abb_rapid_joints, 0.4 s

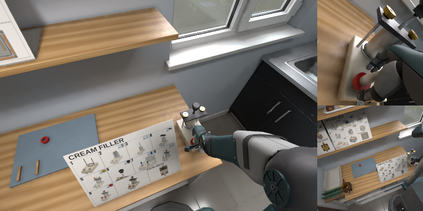R joints -68 34 124 -14 0, 238 468 67, 0 -1 -100, 38 92 -1, 51, tips 11 11 124, 21 77 125, 4 77 125. Torso joints 706. Base. Head 72 54. Camera -36 241 788, 18 55 -81, 95 -31 0
MoveAbsJ [-67.5,33.7,124.0,-14.4,-0.1], vmax, fine, tool0;
g_MoveTo 51.1;
Set_thumb [10.8,11.0,124.4];
Set_index [21.2,77.1,125.1];
Set_middle [4.5,77.2,124.9];
Set_torso [705.6];
Set_base [0.0,0.0,0.0];
Set_head [71.6,54.3];

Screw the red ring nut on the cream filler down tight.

MoveAbsJ [-71.2,31.2,129.8,-18.0,0.0], vmax, fine, tool0;
g_MoveTo 41.9;
Set_thumb [17.1,20.6,124.1];
Set_middle [4.5,77.0,124.8];
Set_base [0.1,0.0,0.0];
Set_head [71.5,54.3];
